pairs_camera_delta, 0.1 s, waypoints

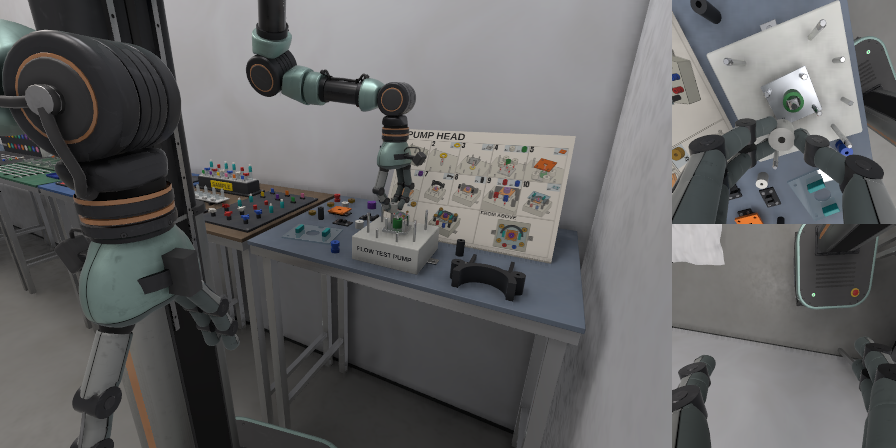R -142 140 305, 1 94 35, 30 -34 89, 126, tips 0 -75 146, 12 74 147, -12 74 147. L 134 -49 843, 1 93 36, -80 22 -55, 13, tips 0 16 145, 12 -15 146, -12 -15 146. Base. Camera 374, -2 -94 -35

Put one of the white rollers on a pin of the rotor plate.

R: position x=+0 y=+0 z=+0 | L: position x=+0 y=+2 z=+0 grip=-13 thumb thumb_x=+0 thumb_y=-10 thumb_z=-4 index index_x=+0 index_y=+8 index_z=-3 middle middle_x=+0 middle_y=+7 middle_z=-2 | base forward=+0 left=+0 turn_left=+0.0
